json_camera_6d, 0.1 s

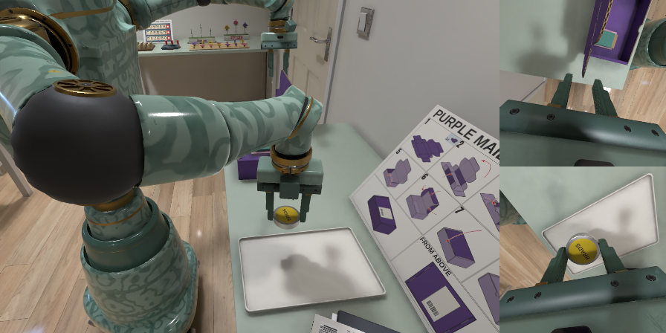R 73 94 539, 3 82 57, 99 4 -11, 52. L 95 -312 905, 2 92 38, -100 5 -7, 34. Base. Camera 505, -1 -82 -58
{"right": {"position": [0.073, 0.094, 0.539], "rotation": [0.117, -0.572, 0.812, 0.993, 0.044, -0.112], "gripper": 0.052}, "left": {"position": [0.095, -0.312, 0.905], "rotation": [0.082, 0.379, -0.922, -0.996, 0.051, -0.068], "gripper": 0.034}, "base": [0.000, 0.000, 0.000]}

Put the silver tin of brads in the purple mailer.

{"right": {"position": [0.059, 0.063, 0.581], "rotation": [0.082, -0.578, 0.812, 0.996, 0.031, -0.079], "gripper": 0.049}, "left": {"position": [0.095, -0.312, 0.905], "rotation": [0.082, 0.379, -0.922, -0.996, 0.051, -0.068], "gripper": 0.034}, "base": [0.000, 0.000, 0.000]}
